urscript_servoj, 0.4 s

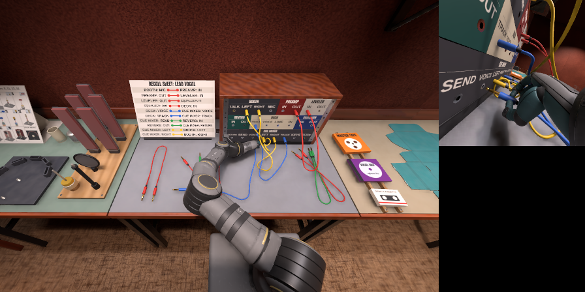R joints 123 -83 121 81 -14 46 140, 594 -24 45, 47 -44 -77, -4 -88 48, 1, tips 14 29 90, 15 48 92, 6 38 53. Torso joints 559. Base. Head 0 49. Camera 18 159 709, 66 0 -75, 0 -100 0
servoj([2.1456, -1.4427, 2.1121, 1.4130, -0.2526, 0.8076, 2.4363])
rq_move(251)
set_thumb([0.014, 0.029, 0.090])
set_index([0.015, 0.048, 0.092])
set_middle([0.006, 0.038, 0.053])
set_torso([0.559])
set_base([0.000, 0.000, 0.0000])
set_head([-0.0014, 0.8515])

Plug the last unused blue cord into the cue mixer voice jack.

servoj([2.1903, -1.4597, 2.1123, 1.3360, -0.2465, 0.8372, 2.4171])
rq_move(255)
set_thumb([0.016, 0.040, 0.084])
set_index([0.018, 0.037, 0.085])
set_base([0.000, 0.000, 0.0001])
